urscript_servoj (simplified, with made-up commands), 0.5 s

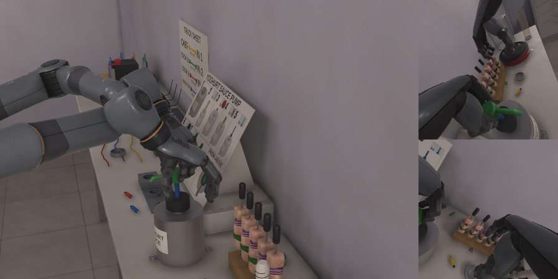R joints 117 81 -104 118 80 -63 70, 605 -203 1073, 0 0 -100, 99 -12 0, 62, tips 17 7 124, 27 86 125, 6 86 124, -16 86 121. L joints 93 51 -72 101 87 -58 24, 605 -37 1044, 1 0 -100, -65 76 -1, 26, tips 17 -24 123, 25 -67 125, 6 -66 124, -14 -59 121. Torso joints 574. Camera 417 -1247 1600, 20 91 -36, 97 -23 -3
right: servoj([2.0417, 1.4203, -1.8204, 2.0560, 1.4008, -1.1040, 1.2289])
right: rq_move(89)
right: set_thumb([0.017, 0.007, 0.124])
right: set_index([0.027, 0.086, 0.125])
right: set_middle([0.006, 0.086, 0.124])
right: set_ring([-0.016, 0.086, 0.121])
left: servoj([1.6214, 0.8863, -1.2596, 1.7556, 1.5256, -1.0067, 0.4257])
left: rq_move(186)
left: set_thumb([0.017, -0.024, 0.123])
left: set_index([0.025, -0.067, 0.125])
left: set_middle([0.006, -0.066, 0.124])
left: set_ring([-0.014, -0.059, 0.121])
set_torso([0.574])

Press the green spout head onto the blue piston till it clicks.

right: servoj([2.0389, 1.4137, -1.8208, 2.0452, 1.4043, -1.1013, 1.2237])
right: rq_move(90)
right: set_ring([-0.016, 0.087, 0.121])
left: servoj([1.5953, 0.8755, -1.2787, 1.7547, 1.5024, -0.9870, 0.4288])
left: rq_move(225)
left: set_thumb([0.023, -0.070, 0.101])
left: set_index([0.023, -0.037, 0.112])
left: set_middle([0.006, -0.052, 0.119])
left: set_ring([-0.013, -0.060, 0.121])
